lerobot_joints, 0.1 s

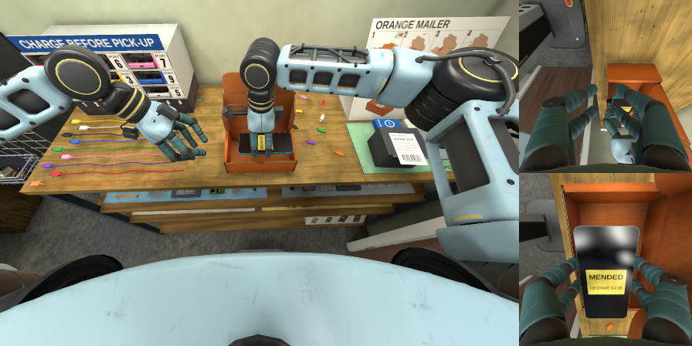R joints 95 19 -95 95 95 -87 74, 444 -11 943, 0 0 -100, 100 2 0, 69, tips 19 -41 131, 19 44 131, -19 43 131, -19 -42 131. L joints 83 72 -76 127 110 -73 -126, 384 150 1001, 1 -50 -86, 100 2 0, 22, tips 19 19 131, 19 -19 131, -19 -19 131, -19 19 131. Torso joints 669. Base. Camera 119 0 1351, 48 -1 -88, -2 -100 0
{"right_j1.pos": 95.3, "right_j2.pos": 18.9, "right_j3.pos": -94.6, "right_j4.pos": 94.6, "right_j5.pos": 94.6, "right_j6.pos": -86.7, "right_j7.pos": 74.4, "right_grip.pos": 61, "right_thumb_x.pos": 19.0, "right_thumb_y.pos": -41.1, "right_thumb_z.pos": 130.5, "right_index_x.pos": 18.6, "right_index_y.pos": 43.7, "right_index_z.pos": 131.4, "right_middle_x.pos": -18.6, "right_middle_y.pos": 43.4, "right_middle_z.pos": 131.1, "right_ring_x.pos": -18.6, "right_ring_y.pos": -41.6, "right_ring_z.pos": 131.2, "left_j1.pos": 83.3, "left_j2.pos": 72.1, "left_j3.pos": -75.7, "left_j4.pos": 126.6, "left_j5.pos": 110.2, "left_j6.pos": -72.6, "left_j7.pos": -126.1, "left_grip.pos": 19, "left_thumb_x.pos": 19.0, "left_thumb_y.pos": 19.1, "left_thumb_z.pos": 131.2, "left_index_x.pos": 18.6, "left_index_y.pos": -18.6, "left_index_z.pos": 130.8, "left_middle_x.pos": -18.6, "left_middle_y.pos": -19.2, "left_middle_z.pos": 131.3, "left_ring_x.pos": -18.6, "left_ring_y.pos": 18.8, "left_ring_z.pos": 131.1, "t1.pos": 669.2, "forward.pos": 0.0, "left.pos": 0.0, "turn_left.pos": 0.0}

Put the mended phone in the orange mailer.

{"right_j1.pos": 94.8, "right_j2.pos": 18.6, "right_j3.pos": -95.0, "right_j4.pos": 93.7, "right_j5.pos": 94.2, "right_j6.pos": -86.3, "right_j7.pos": 73.6, "right_grip.pos": 48, "right_thumb_x.pos": 18.9, "right_thumb_y.pos": -20.0, "right_thumb_z.pos": 127.4, "right_index_x.pos": 18.6, "right_index_y.pos": 11.5, "right_index_z.pos": 125.5, "right_middle_x.pos": -18.6, "right_middle_y.pos": 10.1, "right_middle_z.pos": 125.0, "right_ring_x.pos": -18.6, "right_ring_y.pos": -10.5, "right_ring_z.pos": 125.3, "left_j1.pos": 83.3, "left_j2.pos": 72.1, "left_j3.pos": -75.7, "left_j4.pos": 126.6, "left_j5.pos": 110.2, "left_j6.pos": -72.6, "left_j7.pos": -126.1, "left_grip.pos": 20, "left_thumb_x.pos": 19.1, "left_thumb_y.pos": 19.2, "left_thumb_z.pos": 131.2, "left_index_x.pos": 18.6, "left_index_y.pos": -19.0, "left_index_z.pos": 130.9, "left_middle_x.pos": -18.6, "left_middle_y.pos": -18.9, "left_middle_z.pos": 131.1, "left_ring_x.pos": -18.6, "left_ring_y.pos": 18.9, "left_ring_z.pos": 131.1, "t1.pos": 669.2, "forward.pos": 0.0, "left.pos": 0.0, "turn_left.pos": 0.0}
